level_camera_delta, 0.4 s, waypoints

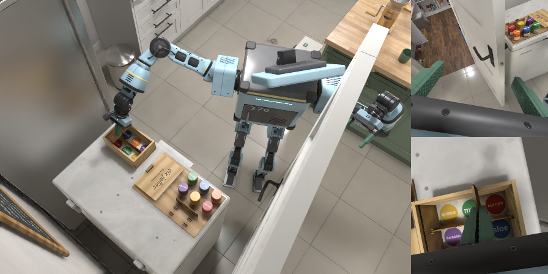R -418 1585 885, -27 90 -34, -79 0 61, 2. L 657 1304 719, -66 50 -56, -41 39 82, 110. Base. Camera 2589, 2 88 48, 100 -2 0

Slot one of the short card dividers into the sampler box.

R501551500500501499498 L500500500 B500500500
